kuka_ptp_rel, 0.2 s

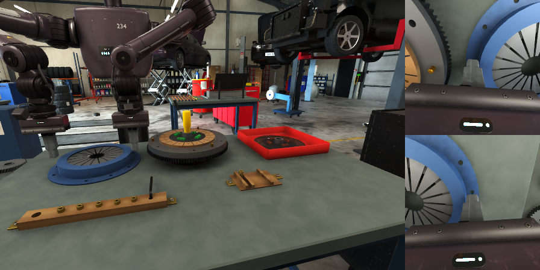R joints 99 42 -126 113 -59 -6 -22, 401 -186 901, 0 0 -100, 0 -100 0, 0. L joints 97 19 -122 106 -60 -2 -5, 400 62 901, 0 0 -100, 1 -100 0, 0. Torso joints 806. Base. Camera 1070 152 1135, -93 21 -29, 22 97 -1

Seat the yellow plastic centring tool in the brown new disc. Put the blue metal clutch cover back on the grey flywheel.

R: PTP_REL {A1 -4.33, A2 0.43, A3 2.91, A4 -1.81, A5 -0.92, A6 -2.11, A7 -1.15}
L: PTP_REL {A1 -1.48, A2 -0.73, A3 -0.84, A4 -1.43, A5 1.09, A6 -0.90, A7 -0.62}
L: GRIP(0.2)
